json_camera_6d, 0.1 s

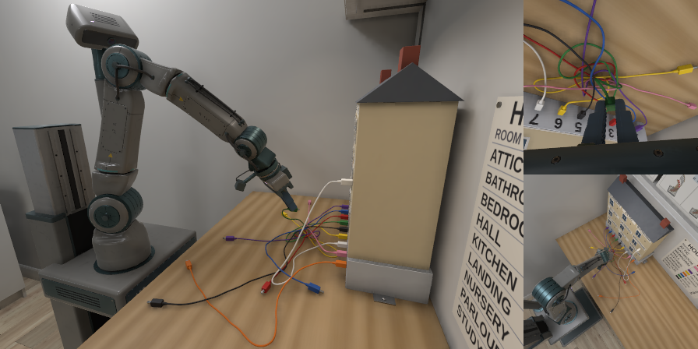R 85 89 759, 51 76 40, -34 -25 91, 11. Base. Camera 1268, -2 -96 -26
{"arm": {"position": [0.085, 0.089, 0.759], "rotation": [-0.790, 0.599, -0.129, -0.340, -0.252, 0.906], "gripper": 0.011}, "base": [0.000, 0.000, 0.000]}

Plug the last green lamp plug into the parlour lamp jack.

{"arm": {"position": [0.090, 0.092, 0.717], "rotation": [-0.817, 0.569, 0.098, -0.072, -0.269, 0.960], "gripper": 0.000}, "base": [0.000, 0.000, 0.000]}
